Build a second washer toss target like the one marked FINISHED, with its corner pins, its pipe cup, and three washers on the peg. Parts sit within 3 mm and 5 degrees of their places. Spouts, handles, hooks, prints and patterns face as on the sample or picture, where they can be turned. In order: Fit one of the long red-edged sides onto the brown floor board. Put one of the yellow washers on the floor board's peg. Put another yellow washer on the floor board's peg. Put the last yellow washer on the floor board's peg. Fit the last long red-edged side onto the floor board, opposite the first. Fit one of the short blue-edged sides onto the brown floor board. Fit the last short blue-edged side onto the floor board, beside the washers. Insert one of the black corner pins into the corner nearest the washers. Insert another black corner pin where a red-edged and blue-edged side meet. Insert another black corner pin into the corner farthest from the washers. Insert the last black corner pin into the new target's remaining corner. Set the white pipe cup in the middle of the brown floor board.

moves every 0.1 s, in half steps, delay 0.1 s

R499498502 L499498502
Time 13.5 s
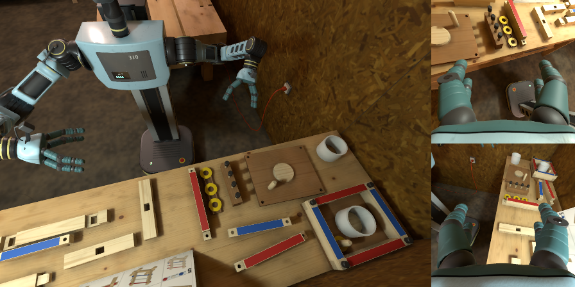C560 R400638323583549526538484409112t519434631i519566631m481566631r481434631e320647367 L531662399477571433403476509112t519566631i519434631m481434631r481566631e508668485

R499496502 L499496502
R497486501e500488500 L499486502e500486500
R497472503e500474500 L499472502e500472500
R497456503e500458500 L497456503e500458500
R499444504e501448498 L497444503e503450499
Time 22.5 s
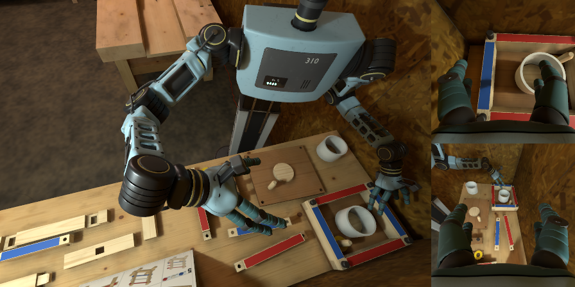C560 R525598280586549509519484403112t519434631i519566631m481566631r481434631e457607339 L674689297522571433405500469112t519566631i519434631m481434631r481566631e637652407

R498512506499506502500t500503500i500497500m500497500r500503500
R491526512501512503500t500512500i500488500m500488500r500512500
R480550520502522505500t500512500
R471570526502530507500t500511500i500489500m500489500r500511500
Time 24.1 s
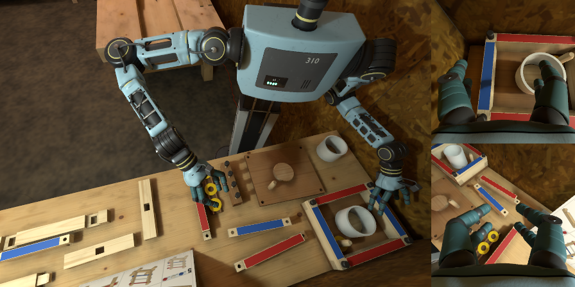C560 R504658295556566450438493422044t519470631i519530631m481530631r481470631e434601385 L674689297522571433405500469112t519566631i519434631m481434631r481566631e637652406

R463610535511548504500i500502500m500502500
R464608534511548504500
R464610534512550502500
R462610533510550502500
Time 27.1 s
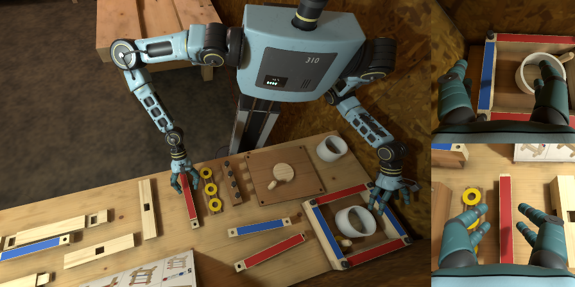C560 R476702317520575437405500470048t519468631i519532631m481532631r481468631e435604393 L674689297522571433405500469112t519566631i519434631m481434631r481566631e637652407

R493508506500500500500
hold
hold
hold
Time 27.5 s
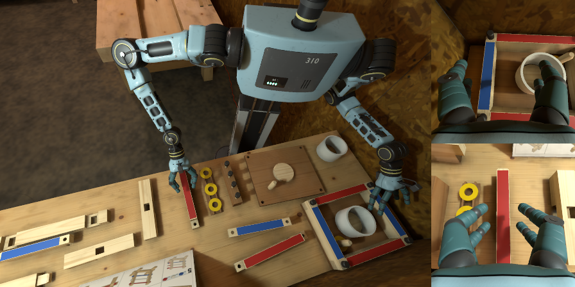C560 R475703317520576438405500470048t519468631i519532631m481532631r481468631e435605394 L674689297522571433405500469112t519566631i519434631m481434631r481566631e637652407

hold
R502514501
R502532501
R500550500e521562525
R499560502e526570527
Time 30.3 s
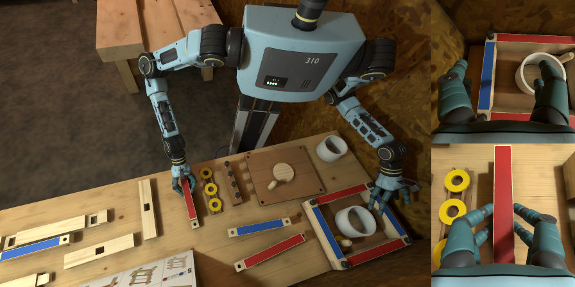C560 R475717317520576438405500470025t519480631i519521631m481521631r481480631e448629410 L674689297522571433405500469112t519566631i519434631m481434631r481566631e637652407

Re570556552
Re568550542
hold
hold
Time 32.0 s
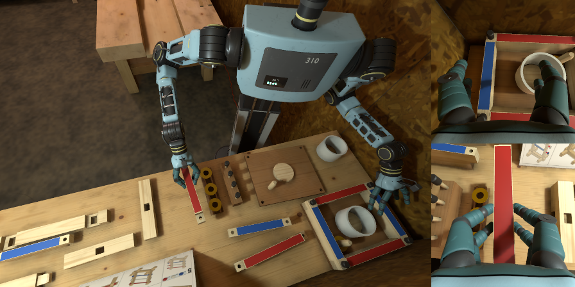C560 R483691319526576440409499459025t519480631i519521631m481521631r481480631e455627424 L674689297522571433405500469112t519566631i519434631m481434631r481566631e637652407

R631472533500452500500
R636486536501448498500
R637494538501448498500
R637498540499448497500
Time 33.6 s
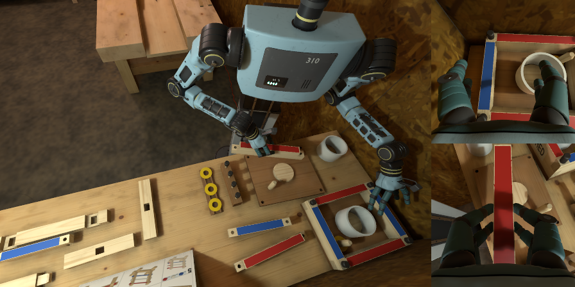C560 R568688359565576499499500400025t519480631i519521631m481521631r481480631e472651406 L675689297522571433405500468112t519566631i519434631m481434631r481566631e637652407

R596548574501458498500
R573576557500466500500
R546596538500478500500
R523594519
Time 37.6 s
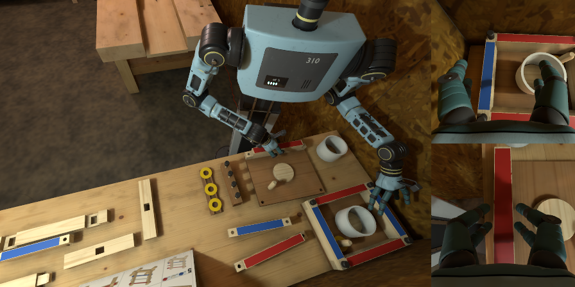C560 R583710370564576513521499402045t519469631i519530631m481530631r481470631e482656401 L675689297522571433405500469112t519566631i519434631m481434631r481566631e637652407

R481410487500510504500
R462408469499520508500
R443422451499532515500t500495500i500506500m500506500r500494500
R429446439499540519500
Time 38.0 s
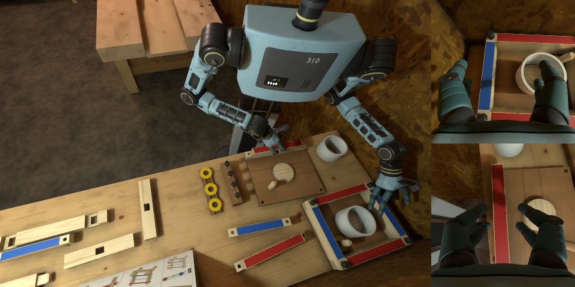C560 R577696366562579506511499401049t519467631i519533631m481532631r481467631e479655404 L675689297522571433405500469112t519566631i519434631m481434631r481566631e637652407

R422466433501544522500t500496500
R419486430500546523500r500498500
R419494430502548522500
R419500430504548523500
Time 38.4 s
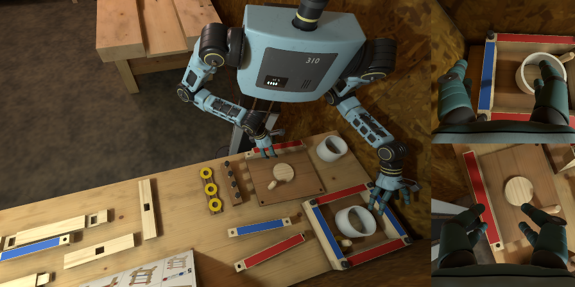C560 R564692354551586492485500401058t519463631i519537631m481537631r481463631e477653406 L675689297522571433405500469112t519566631i519434631m481434631r481566631e637652407

R419502430504548523500
R420502428506546524500
R420502428507546522500
R420502428509546521500
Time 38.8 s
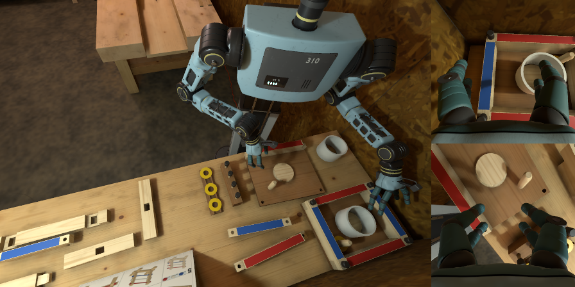C560 R551692342537592484460500408058t519463631i519537631m481537631r481463631e478654404 L675689297522571433405500469112t519566631i519434631m481434631r481566631e637652407

R420504428509548521500
R420502428512548519500
R420504428513548518500
R420502428515546518500
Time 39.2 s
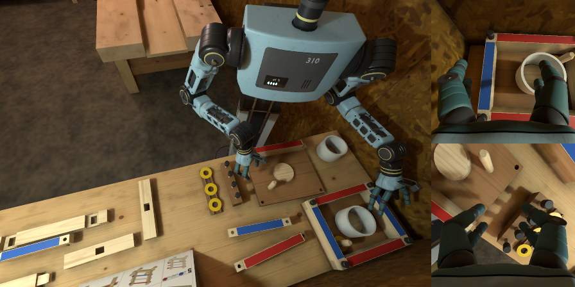C560 R537692329522596482437500423058t519463631i519537631m481537631r481463631e481656400 L675689297522571433405500469112t519566631i519434631m481434631r481566631e637652407

R420502428515546516500
R420502428515546516500
R420502428518546515500
R420506428519546513500
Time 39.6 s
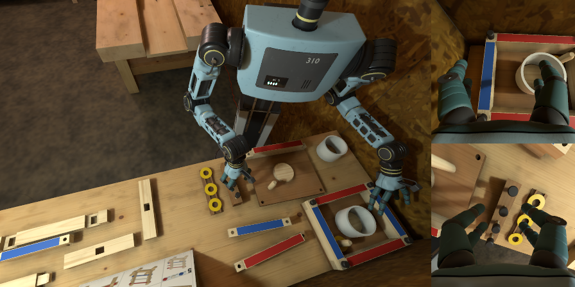C560 R524693317509599488419500442058t519463631i519537631m481537631r481463631e485658390 L675689297522571433405500469112t519566631i519434631m481434631r481566631e637652407

R420514428519546511500
R424538434517544511500e507496434
R432564441516538508500
R450584458511528506500
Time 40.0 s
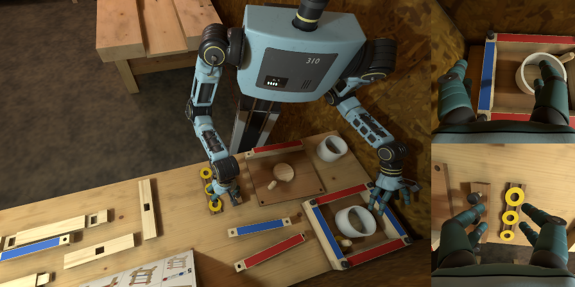C560 R511699306501600498407501464058t519463631i519537631m481537631r481463631e488658379 L675689297522571433405500469112t519566631i519434631m481434631r481566631e637652407

R470592476
R486576491
R496554500
R499528504
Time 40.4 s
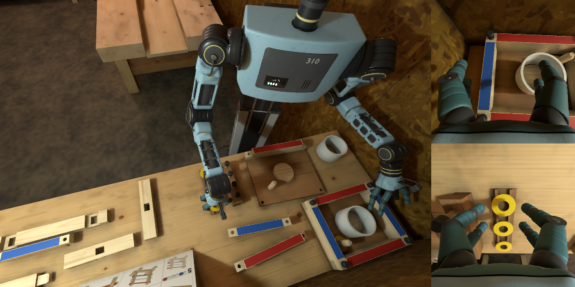C560 R507712302500600501404500471058t519463631i519537631m481537631r481463631e489658376 L675689297522571433405500469112t519566631i519434631m481434631r481566631e637652407

hold
R499504502
hold
hold
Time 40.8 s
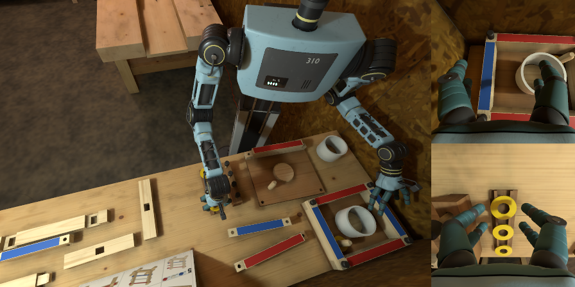C560 R507714303500600500404500471058t519463631i519537631m481537631r481463631e489658377 L675689297522571433405500469112t519566631i519434631m481434631r481566631e637652407

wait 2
R497510501
R497520501
R498534499
R500542500
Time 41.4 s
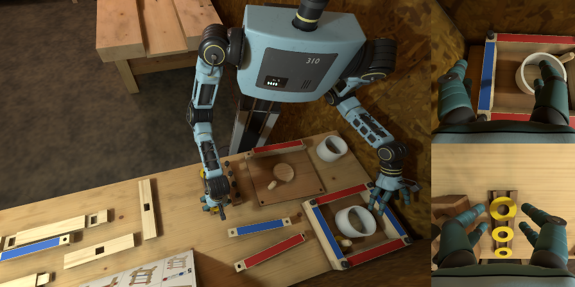C560 R507716302500600500404500471058t519463631i519537631m481537631r481463631e489658377 L675689297522571433405500469112t519566631i519434631m481434631r481566631e637652407

R499540502
R499532502t500505500i500495500m500495500r500505500
R499520504
Rt500505500i500495500m500495500r500505500
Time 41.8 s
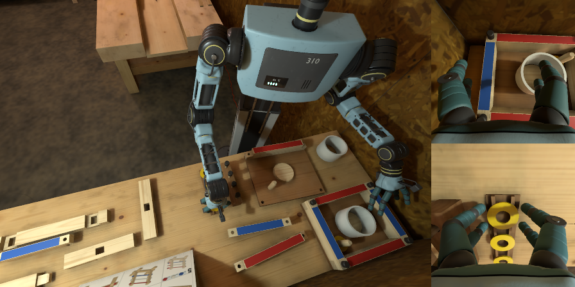C560 R507722302500600500404500471054t519466631i519535631m481535631r481465631e490658376 L675689297522571433405500469112t519566631i519434631m481434631r481566631e637652407

Rt500505500i500495500m500495500r500505500
Rt500505500i500495500m500495500r500505500
R499498504t500505500i500495500m500495500r500505500
Rt500505500i500495500m500495500r500505500
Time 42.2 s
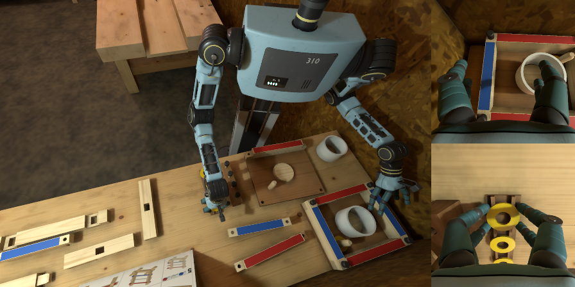C560 R507723303500600500404500471041t519472631i519529631m481529631r481471631e490658377 L675689297522571433405500469112t519566631i519434631m481434631r481566631e637652407

Rt500501500i500495500m500499500r500502500
Rt500503499i500494499m500494499r500506499
Rt500508498i500488497m500487497r500513497
Rt500512497i500483495m500482495r500518495
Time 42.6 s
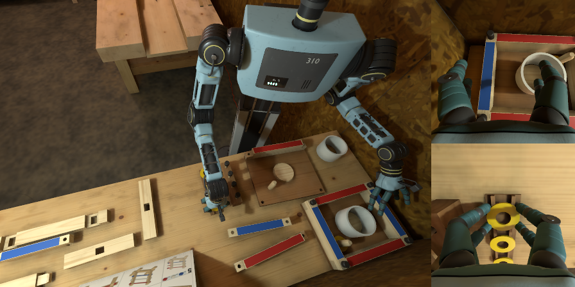C560 R507723303500600500404500471037t519474631i519527631m481528631r481473631e490658377 L675689297522571433405500469112t519566631i519434631m481434631r481566631e637652407

hold
Rt500510497
R499490502
R499472502
R499444502
R499414502
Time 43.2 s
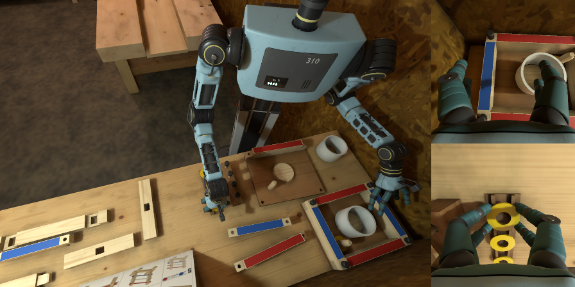C560 R507720303500600500404500471036t519474630i519527631m481527631r481473631e489658377 L675690297522571433405500469112t519566631i519434631m481434631r481566631e637652407

R501388503
R503370503e489494483
R519368507502496501500
R541376515502490501500
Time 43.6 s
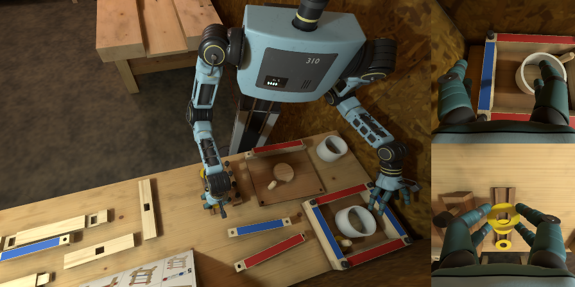C560 R507702303500600499404500471036t519474630i519527631m481527631r481473631e488658376 L675689297522571433405500469112t519566631i519434631m481434631r481566631e637652407

R574396525502484501500e500492466
R601420533500478500500e477482453
R620450540502472501500e473478447
R628474547503470499500e493482449
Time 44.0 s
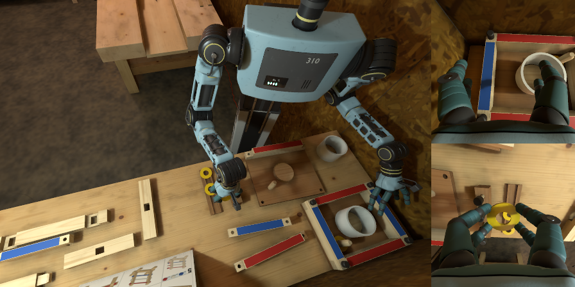C560 R518686306499600499407499463036t519474630i519527631m481527631r481473631e487656371 L675689297522571433405500469112t519566631i519434631m481434631r481566631e637652407

R631490549503468499500e521490455
R634496547501468498500e544496463
R636498546501468498500e561498467
R636500546501468498500
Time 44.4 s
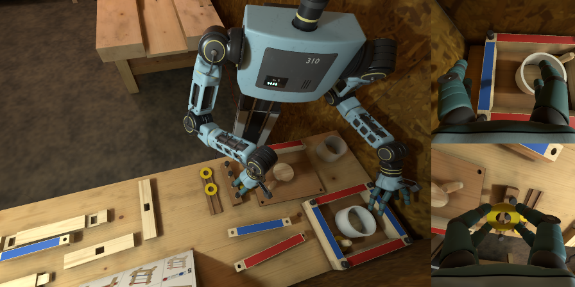C560 R542683314499600499416499445036t519474630i519527631m481527631r481473631e492654362 L675689297522571433405500468112t519566631i519434631m481434631r481566631e637652407

R633514545501468498500
R625536542501470498500
R604560536501476498500
R571582526499484497500
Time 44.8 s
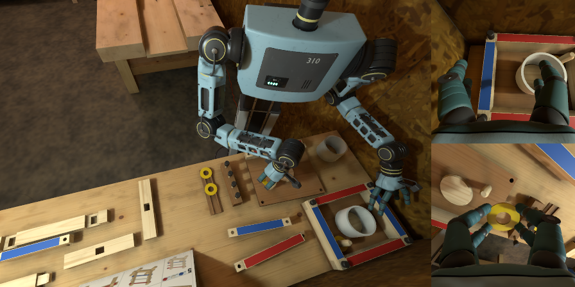C560 R564687321499600500427499432036t519474630i519527631m481527631r481473631e504654360 L675690297522571433405500468112t519566631i519434631m481434631r481566631e637652406

R539582516499490497500
R516566508
R505542504
R501522503
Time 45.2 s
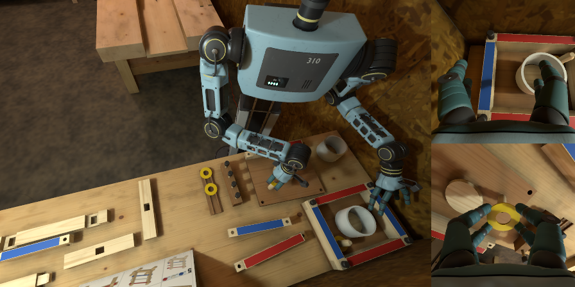C560 R571699323499600500431499428036t519474630i519527631m481527631r481473631e506655362 L675689297522571433405500469112t519566631i519434631m481434631r481566631e637652407

hold
hold
hold
hold
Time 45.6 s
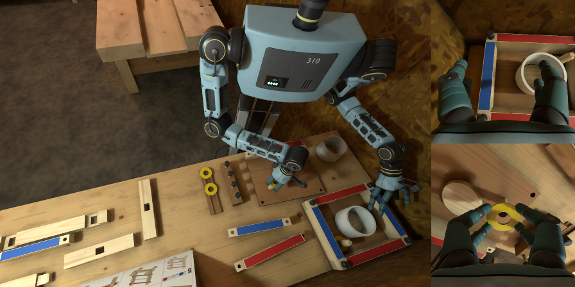C560 R571701323500600500431499427036t519474630i519527631m481527631r481473631e506655362 L675690297522571433405500469112t519566631i519434631m481434631r481566631e637652407

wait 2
R499506502
R501516503499498502500
R501526503
R501532503
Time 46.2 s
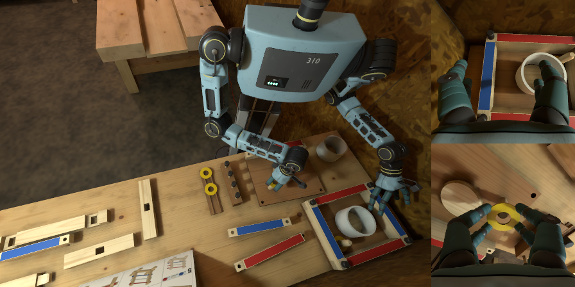C560 R572704323499600500432499427036t519474630i519527631m481527631r481473631e507655362 L675690297522571433405500469112t519566631i519434631m481434631r481566631e637652407

R499540502e498500499
R499548502
R497556501
R497558501
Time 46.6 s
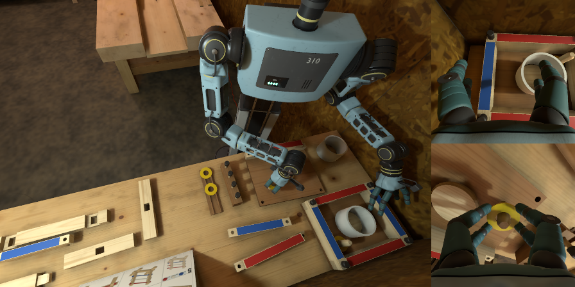C560 R572711323498600500432499427036t519474630i519527631m481527631r481473631e507655363 L675690297522571433405500469112t519566631i519434631m481434631r481566631e637652407

R497552501
R497542503
R499526504
hold
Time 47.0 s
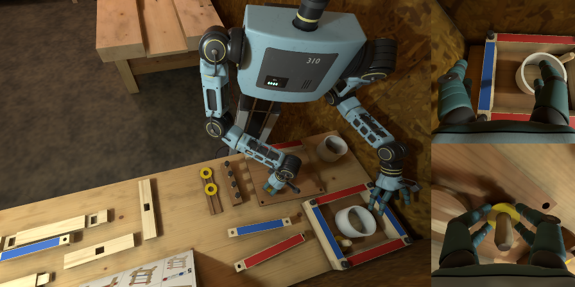C560 R572719323498600500432499427036t519474630i519527631m481527631r481473631e508655364 L675690297522571433405500469112t519566631i519434631m481434631r481566631e637652407

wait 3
Rt500505499i500491498m500491498r500509498
Rt500501500i500501500m500501500r500501500
Rt500498500i500502500m500502500r500498500
Rt500496500i500503500m500503500r500496500
Ri500502500m500502500
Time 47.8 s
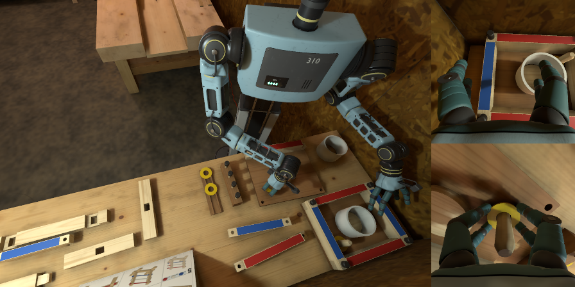C560 R572720323499600499432499427041t519473631i519529631m481530631r481472631e508655364 L675690297522571433405500469112t519566631i519434631m481434631r481566631e637652407

hold
Rt500499500
Rt500499500
R497490501t500494501i500505500m500505500r500495500
R497474501
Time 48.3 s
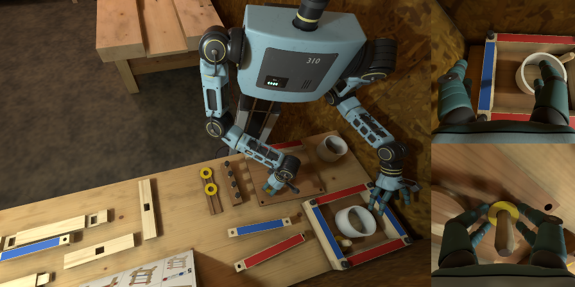C560 R572719323499600499432499427047t519468631i519532631m481532631r481468631e508655364 L675690297522571433405500469112t519566631i519434631m481434631r481566631e637652407

R497446501
R499414502
R489392500500502500500e486496486
R472382500500506500500i500501500e478496485
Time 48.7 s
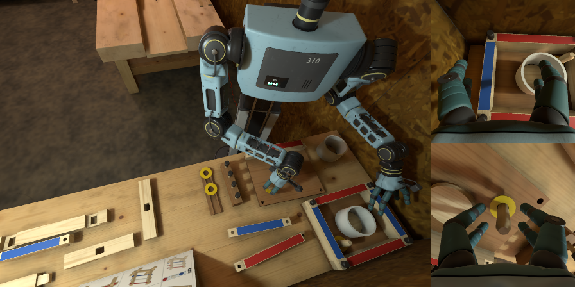C560 R571707323499600499432499427055t519464632i519535631m481536631r481465631e506655363 L675690297522571433405500469112t519566631i519434631m481434631r481566631e637652407

R441400499500514500500t499498500i500503500m500502500r500497500e457498495
R404434499500520500500
R375466497502526501500m500502500r500498500
R360486497502530501500
